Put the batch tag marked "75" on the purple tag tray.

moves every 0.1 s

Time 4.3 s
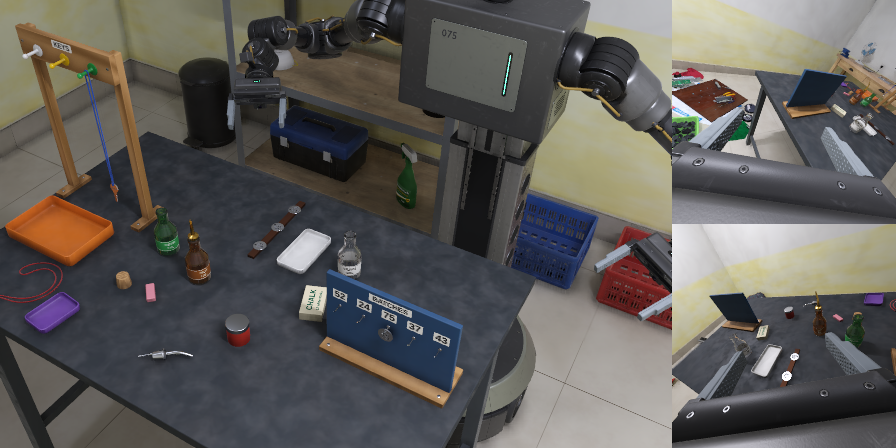C540 R453723606501535406400505501110e492720714 L630732478413533463456485589110e710728559

L500500500500500500460
L496496494503499498460
L490491484507498496460
L486487475511498494460
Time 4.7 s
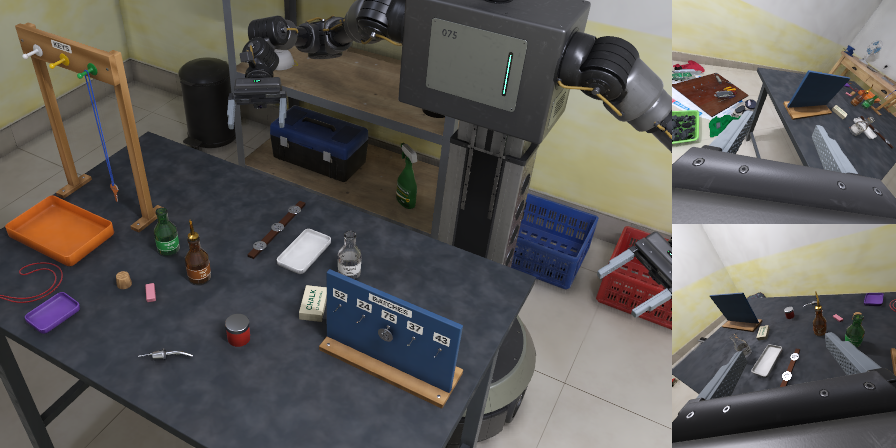C540 R453723606501535406400505501110e492720714 L627729473415538464454481587076e711725553

L487486470514497492467
L491486470515496490500
L497488473515496490500
L503491477515496490500
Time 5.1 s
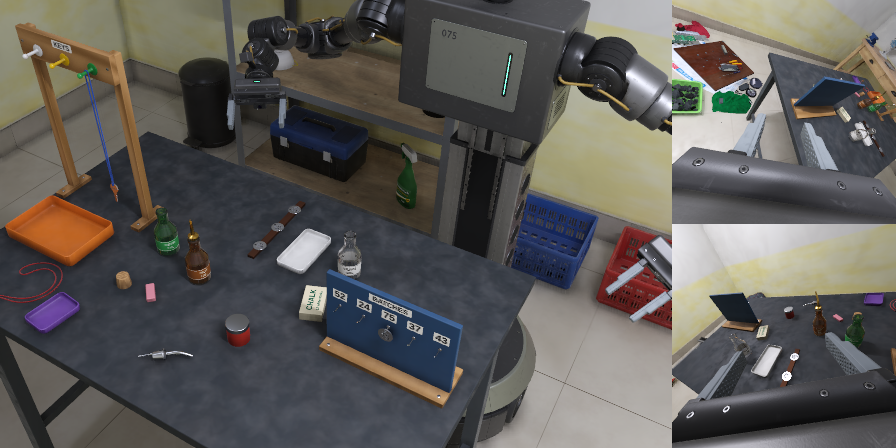C540 R453723606501535406400505501110e492720714 L624724461423557471447468578050e713707530

L508494481516496490500
L514497485515495490500
L519500488514495491500
L520502493512496492500e499463488
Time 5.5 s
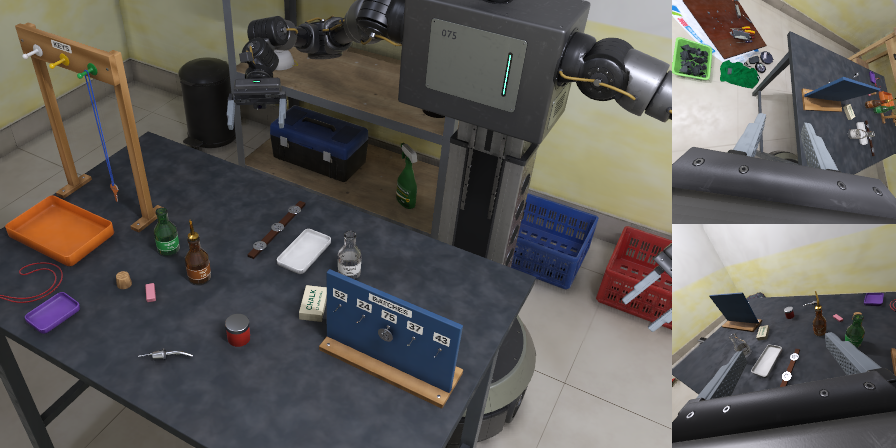C540 R453723606501535406400505501110e492720714 L631723455434572480437460566050e713685519

L518502497510497494500e498475491
L511501499506498496500
L505501500
hold
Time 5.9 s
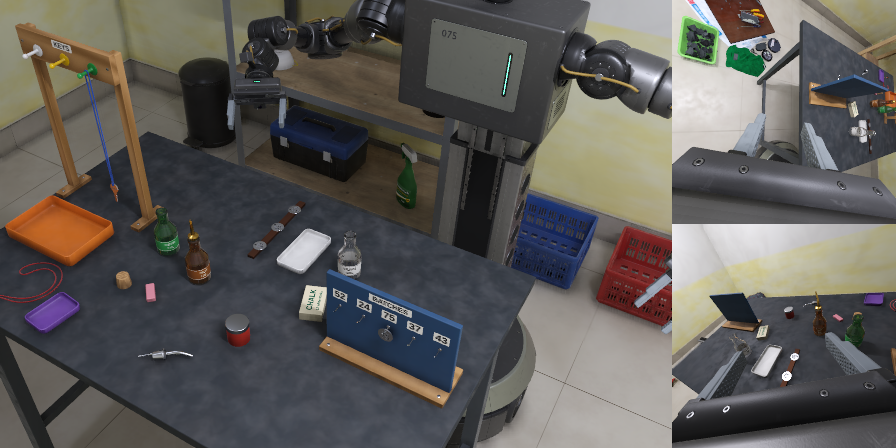C540 R453723606501535406400505501110e492720714 L635724455437576484433458562050e713677516

hold
hold
B500500496
B500500486
B500500472
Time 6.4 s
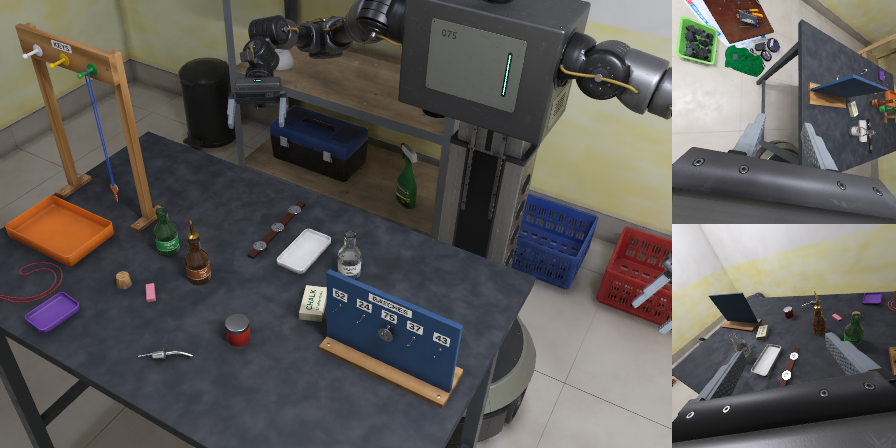C540 R453723608499535406400505503110e493720716 L632724454437576485434458563050e711677515

R499500501 B500500458
R499500502 L498499500 B500500446
B500500436
L498500500 B500500429
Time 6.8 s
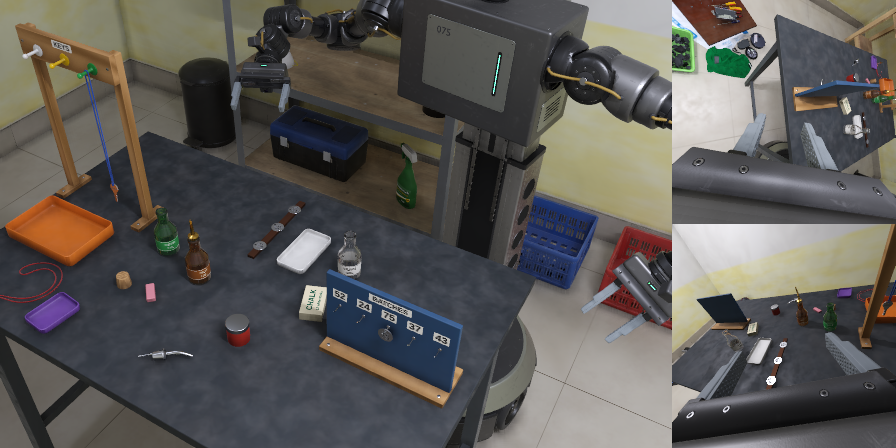C540 R452723630485535408402505518110e509720730 L605724450436576495445458572050e693677497

B500500427
B500500424
R500500501 B500500426
B500500432
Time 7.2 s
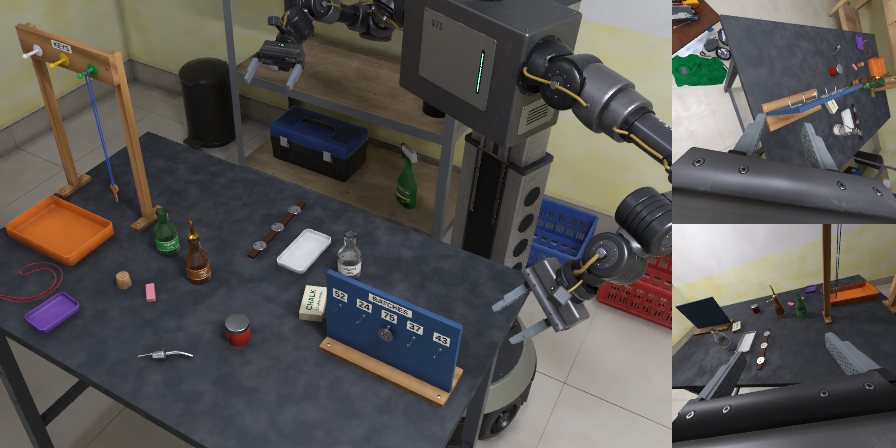C540 R457723660465535413408505539110e534720746 L567724451436576509462458583050e663678478

B500500437
B500500446
R500500499 L501500500 B500500459
B500500472
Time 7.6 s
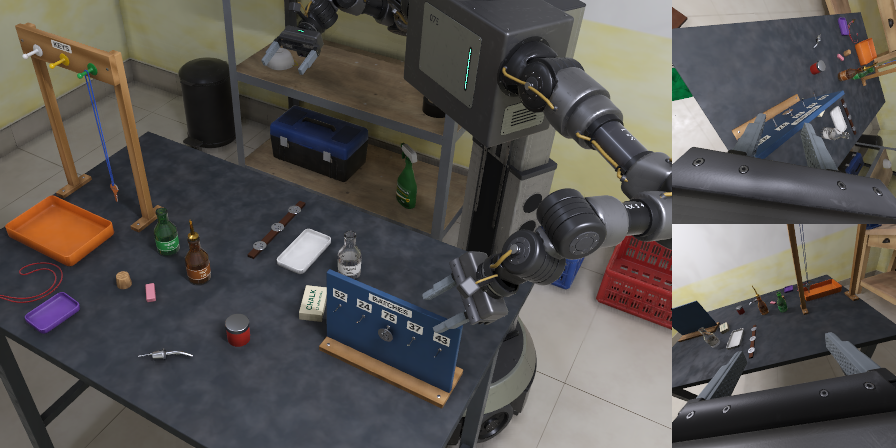C540 R465723682451535420416505553110e555720753 L539724458438576519476459588050e638677469

L502500499 B500500487
R500500498 B501500495
B502500498
L500500499 B504500495
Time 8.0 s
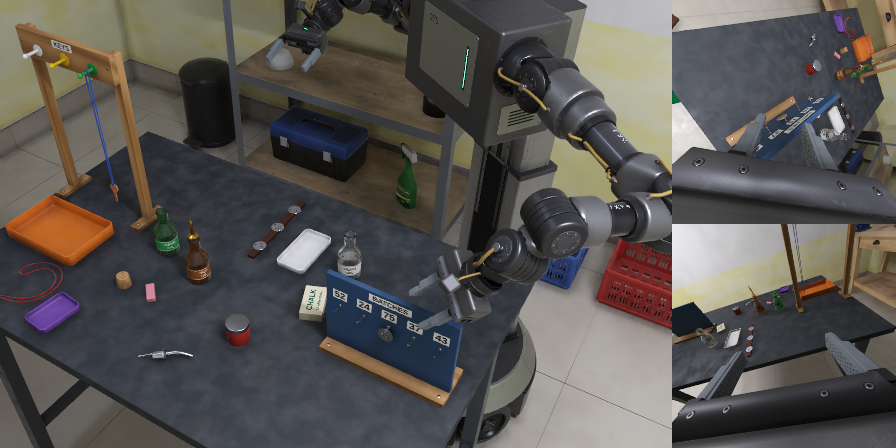C540 R466723685449535421417505556110e558720754 L535724459439576521478458588050e634677468

B506500492
B508500489
B509500488
B510500487
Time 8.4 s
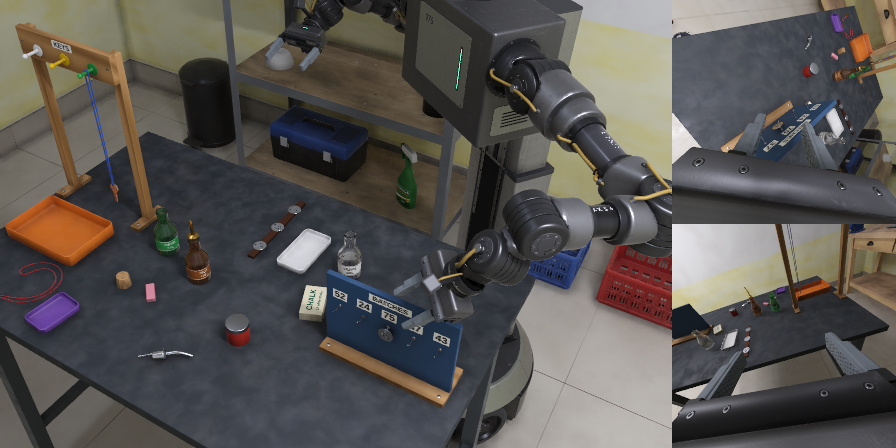C540 R465723687447535423419505558110e559720754 L527724459440576523481458589050e627677465

B510500487
B510500486
B509500487
B508500489
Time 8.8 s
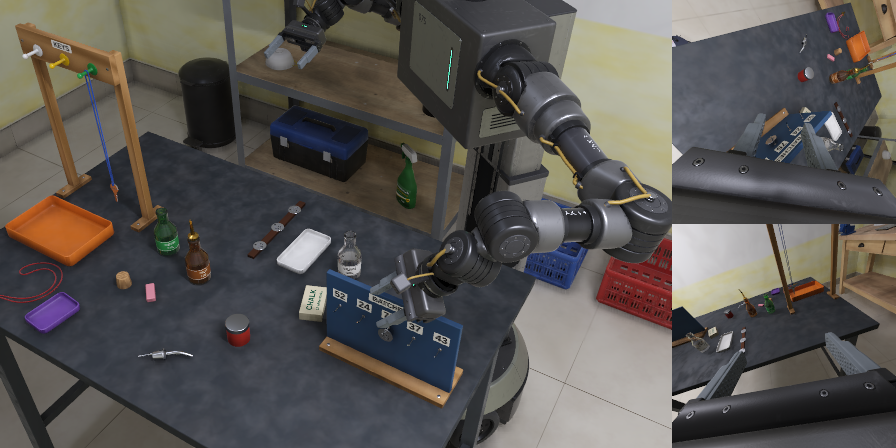C540 R464723690444535425421505561110e560720753 L517724460441576525484458590050e617677462

B507500491
B505500494
B503500496
hold
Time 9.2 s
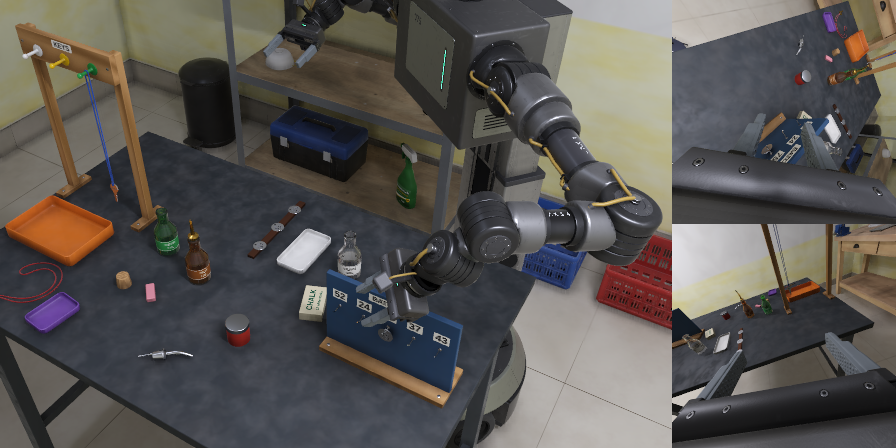C540 R463724692442535426422505563110e561720753 L512724460441576526486458590050e611677461

hold
hold
hold
hold
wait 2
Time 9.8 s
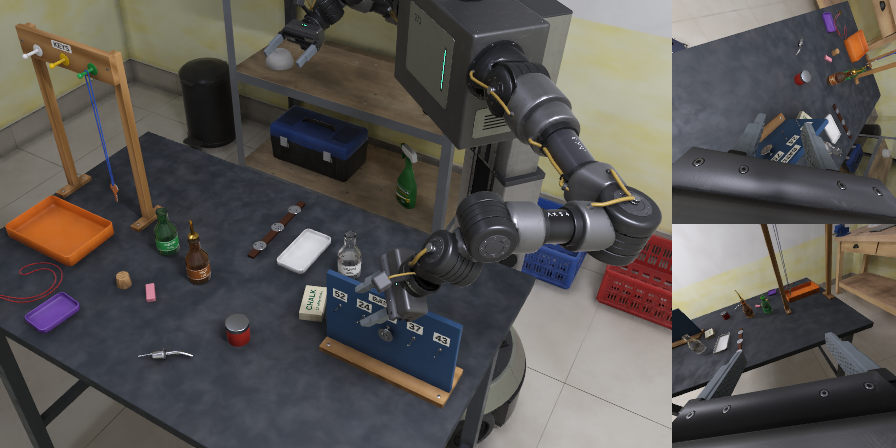C540 R463723692442535426422505563110e561720753 L512724461441576526486458590050e611677461

hold
hold
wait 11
R500502499 L499512503502497496500
R499505498500501501500 L499524506504495492500
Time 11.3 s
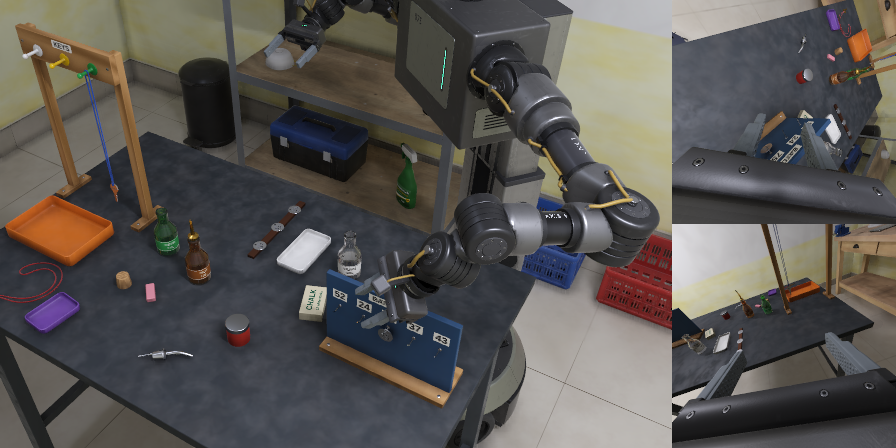C540 R463724692442535426422505563110e561720753 L512727461443578526482457589050e610678461

R498508495499503501500 L498527507506493489500
R498511493499504502500 L499524506507493487500e475521499
R498514492499504503500 L500519505507493485500e471512498
R498517492499504503500 L501514504507494484500e470505498
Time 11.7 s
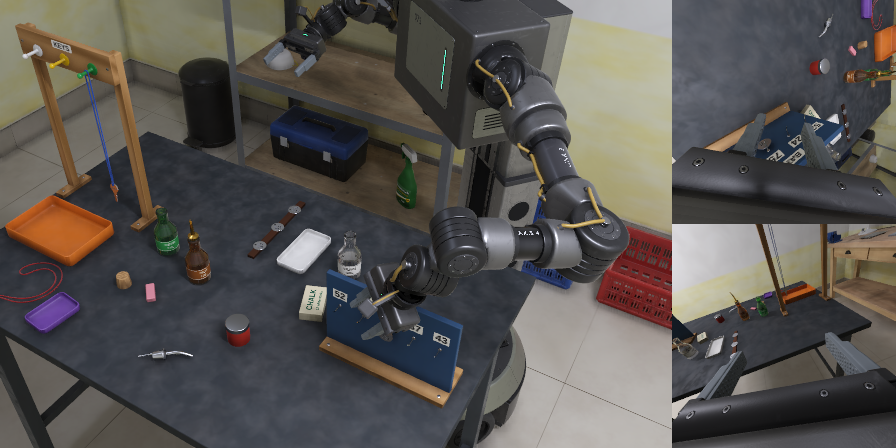C540 R462729689437532429426503567110e563726748 L511737464456585530465453581050e600686460

R498519491499505502500 L502511504507494484500e471493496
R498518491499505502500 L502509503507495485500e476482496
R498517491499505503500 L503506501507495485500e477476497
R498517491500505503500 L504506501507495485500e475474497
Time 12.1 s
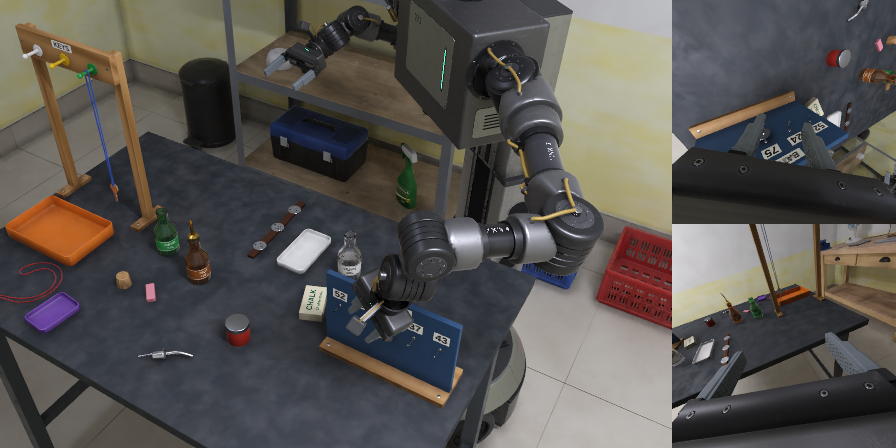C540 R461737685431528433431501572110e567734739 L512740465473589537448454572050e589680458

R498515491500505502500 L504506501507495484500e471477499
R498513493499504502500 L504505500507495484500e470477502
R499511495499503501500 L503505500507495484500e466477503
R499508497500502501500 L504506499507494483500e462479505
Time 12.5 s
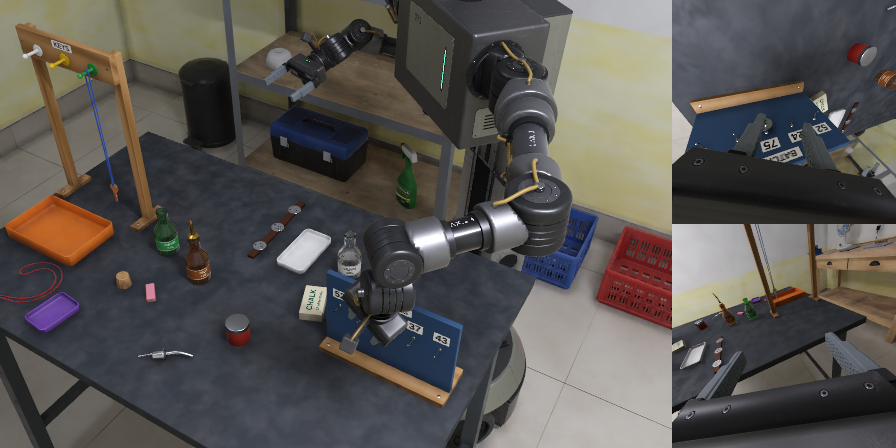C540 R461742682427526437435500576110e571740731 L513742465490588546433460563050e576670458

L505508499506494483500e461483507
R500501500 L505509498506494484500e459487512
R500500500 L506513497505495485500e458495514
L506518496504495487500e459504514
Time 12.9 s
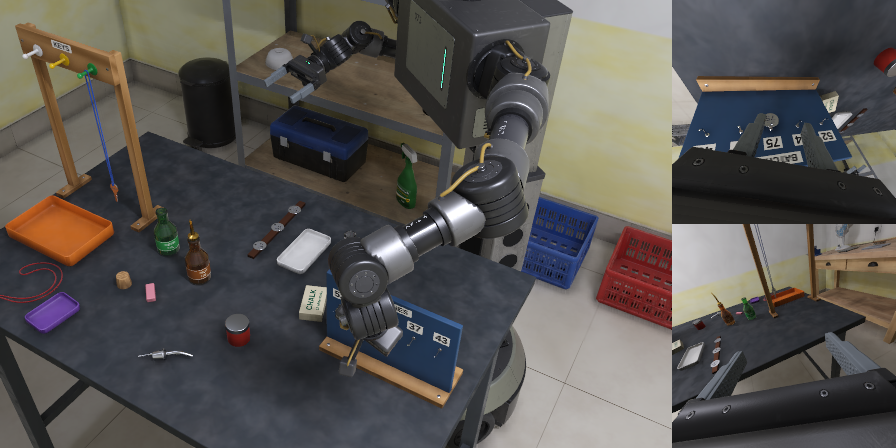C540 R460743682426526437435500576110e571741729 L516747464506584553420472553050e559665462

Re500502500 L504519496502496491500e470508511
L503517496501498495500e484505506
Re499504503 L503512498500499498500e497503501
L501505499499499500500e502499500
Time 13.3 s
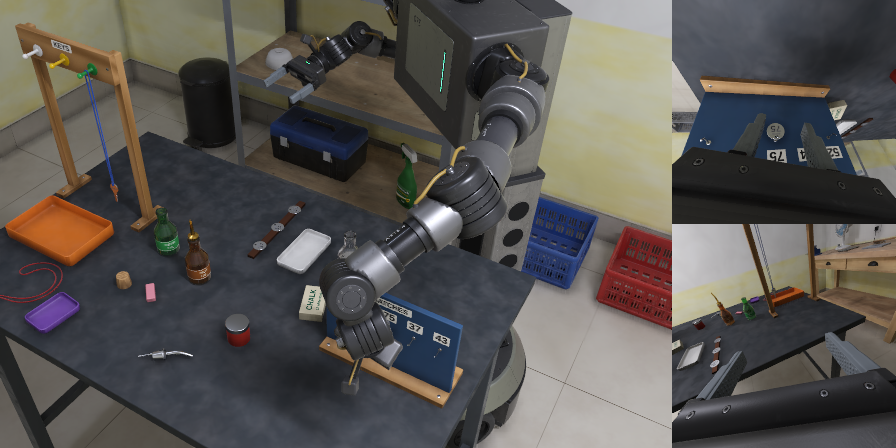C540 R460743682426526437435500576110e571742730 L517753463509583555417476550050e551667465

L500504500e502499499
L501504500e501500498
hold
L500500500
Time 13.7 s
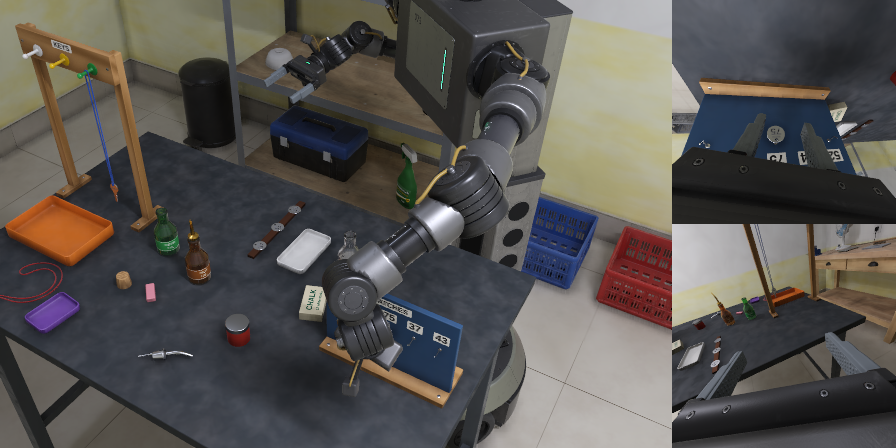C540 R460743682426526437435500576110e571741729 L517754463509583555417476550050e551667465

hold
hold
L505505507500500500497
L510509515
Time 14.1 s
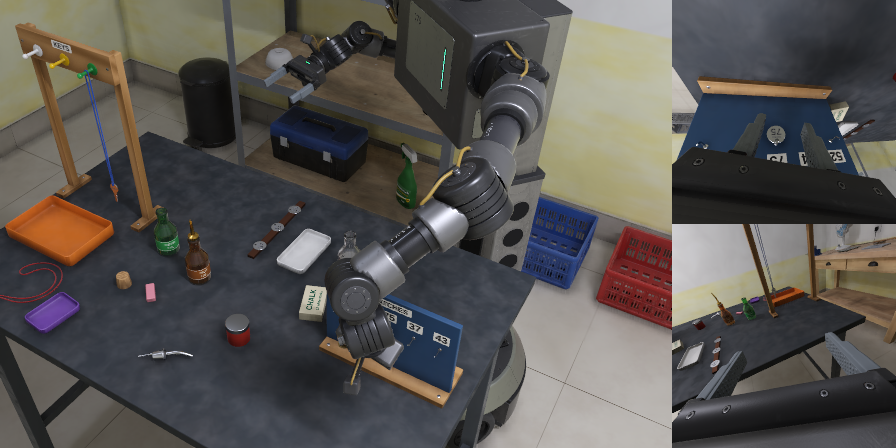C540 R460743682426526437435500576110e571741729 L518756465509583555417477550047e553667464

L514509520
L514507520500500501500
L510504516
L506501511
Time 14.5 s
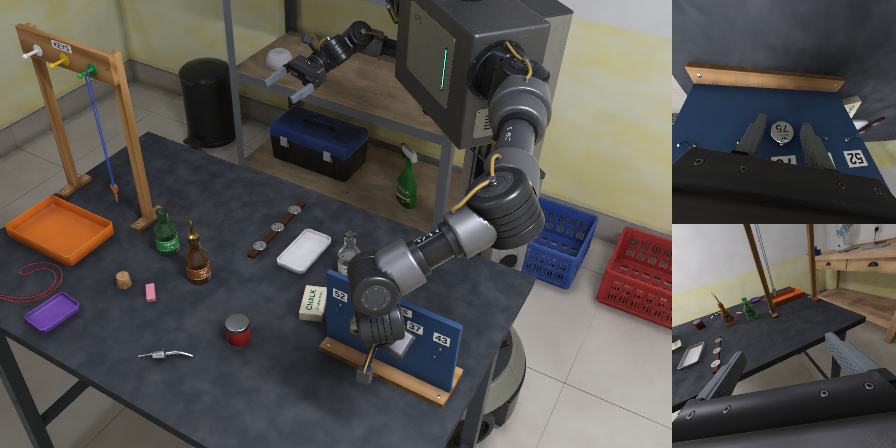C540 R461743682426526437435500576110e571741729 L523758472509583554417476550047e565669460

L503500506
L502500503
L501500502
hold
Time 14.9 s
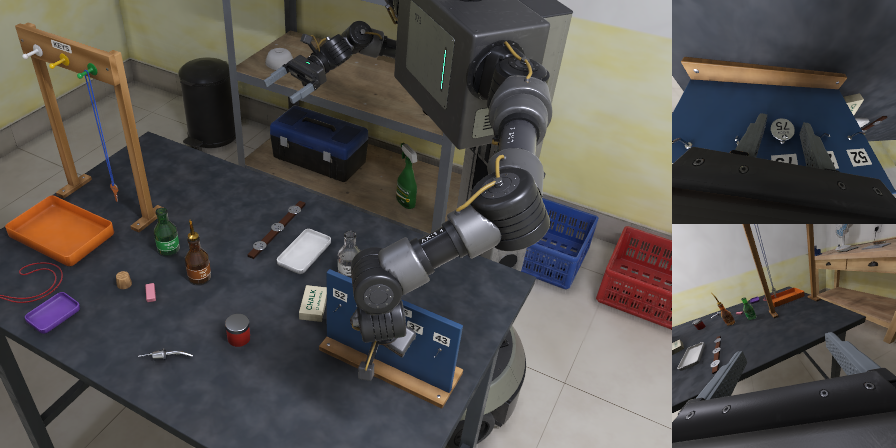C540 R460743682426526437435500576110e571741729 L524758474509583555417476550047e567669460

hold
L500500500500500500477
hold
hold
hold
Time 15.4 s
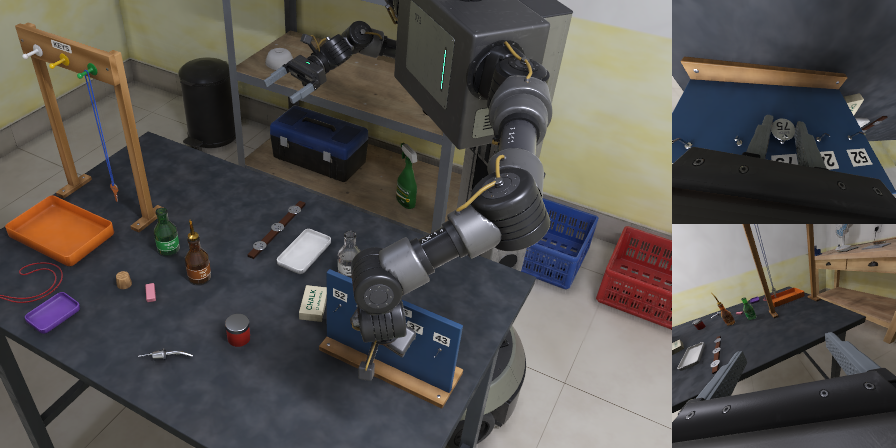C540 R460743682426526437435500576110e571741729 L524758474509583555417476550031e567669460

hold
hold
L500500500500500500492
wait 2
L499499498
L498499497
L497499496
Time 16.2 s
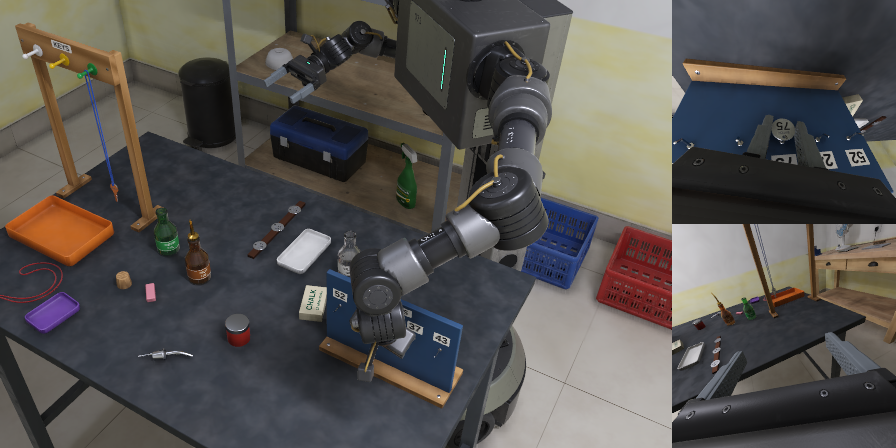C540 R460743682426526437435500576110e571741729 L523758473509583555417476550031e566669460

L497499495
L497496494
L497494494
L495492493
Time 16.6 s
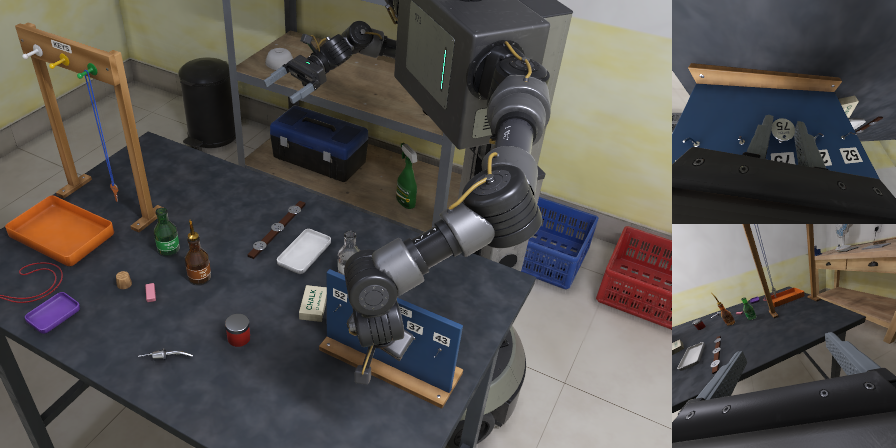C540 R460743682426526437435500576110e571741729 L522756470509583555417476550031e564668461

L494489493
L494488493499501504500
L493488494499502510500
L490488493499503515500
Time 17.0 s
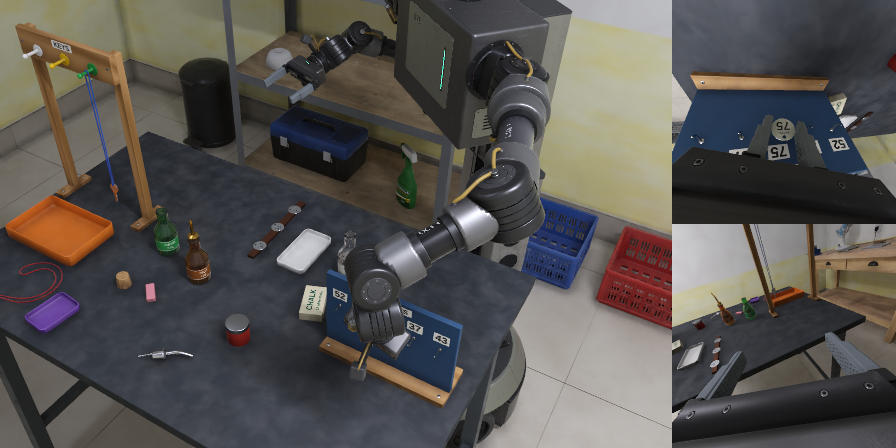C540 R460743682426526437435500576110e571741729 L519752467504584554419471552031e565665460

L485489491498503518500
L479493489496503518500
L474498487495504518500
L470503486494505518500
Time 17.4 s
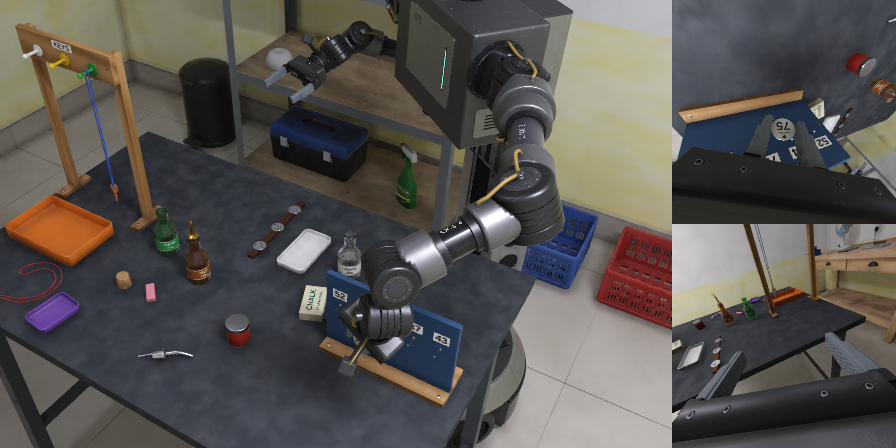C540 R461743682426526437435500576110e571741729 L511749463485586550432455558031e572665459

L467507484493505518500
L464510482491504517500
L463512480489504516500
L462512479488504515500
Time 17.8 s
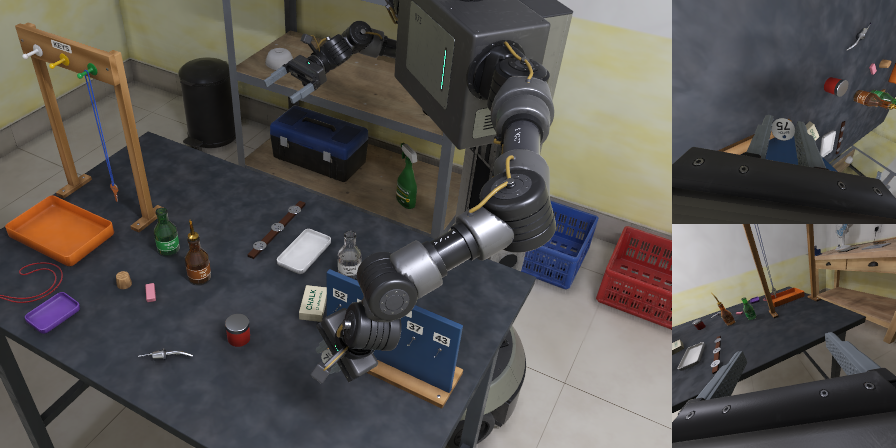C540 R461743682426526437435500576110e571741729 L494754454465585539451448570031e570669459

L462512478486504514500
L463511478485505512500
L464509477484505511500e481504506
L467507478484504510500
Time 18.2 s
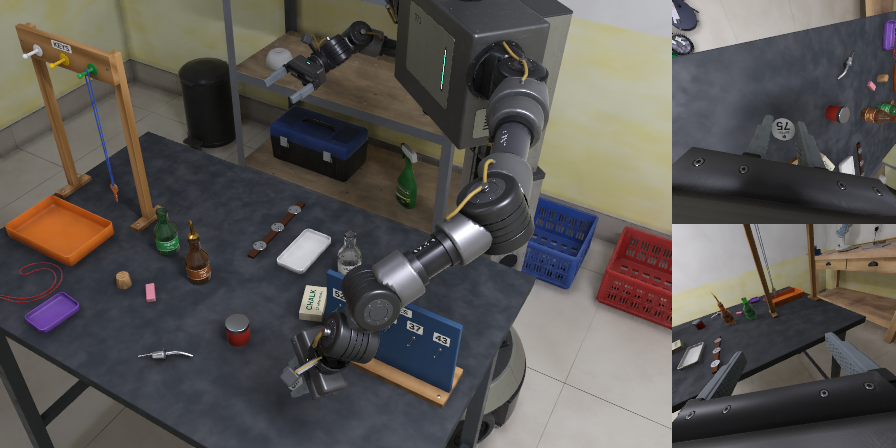C540 R460743682426526437435500576110e571741729 L479758444453585523465458584031e562672461

L471505480485503509500
L480505486488502506500
L487504490491501504500
L493502495495501502500
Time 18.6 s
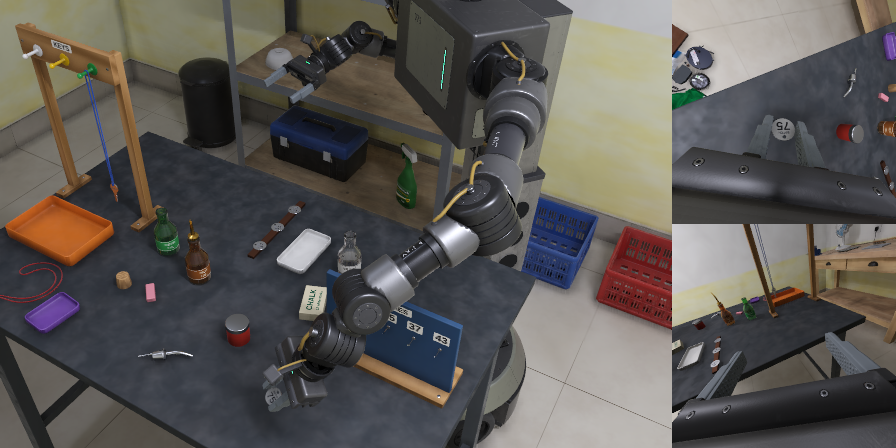C540 R460743682426526437435500576110e571741729 L471759439447584512471469590031e558674463

hold
hold
hold
B500500498
B500500495
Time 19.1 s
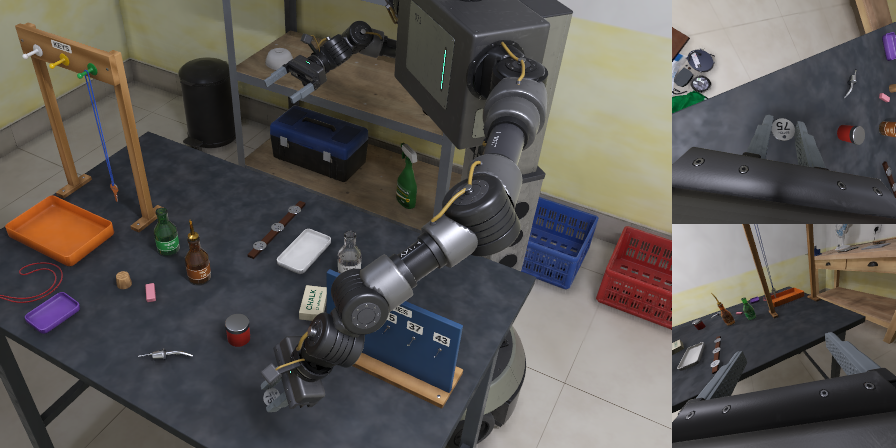C540 R461743682426526438435500576110e571741729 L470759439447584511471469591031e557674463

B500500491
B500500492
hold
hold
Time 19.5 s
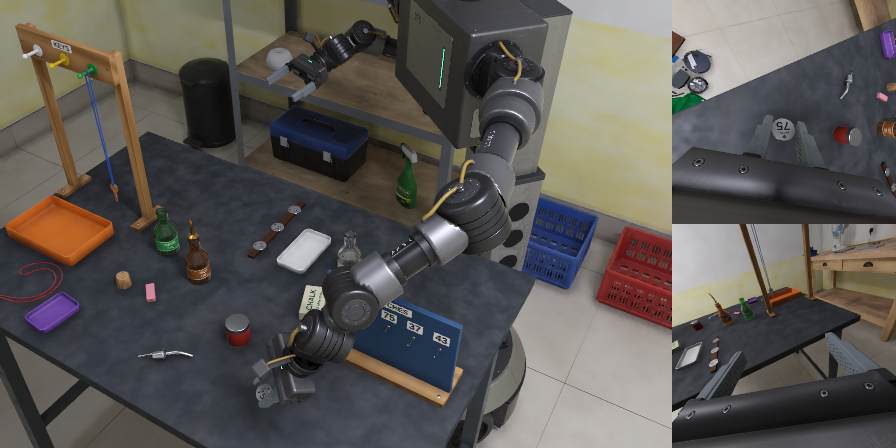C540 R462743684425526439437500577110e573741729 L467759441447584512473470591031e554674463

hold
hold
hold
hold
